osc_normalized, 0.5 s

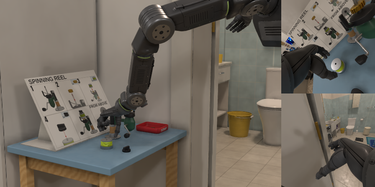R 491 -103 460, 59 47 -66, 64 -77 2, 81, tips 13 -10 103, 18 89 104, 3 90 105, -11 90 102, -24 88 86. L 460 519 68, 15 13 -98, -89 -41 -19, 55, tips 13 -6 105, 20 -75 106, 6 -73 105, -9 -33 55, -18 -33 50. Base. Camera -831 1138 437, 85 -50 -16, -51 -86 0

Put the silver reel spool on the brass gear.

[0.002, 0.001, -0.001, 0.000, 0.000, 0.000, -1.00, 0.000, 0.000, 0.000, 0.000, 0.000, 0.000, 0.000, 0.000, 0.000, 0.000, 0.000, 0.000, 0.000, 0.000, 0.000, 0.048, 0.017, -0.205, -0.144, 0.171, -0.001, -0.41, 0.001, 0.014, 0.000, 0.000, 0.000, 0.000, 0.000, -0.007, 0.000, 0.000, 0.000, 0.000, 0.000, 0.000, 0.000, 0.000, 0.000, 0.000]
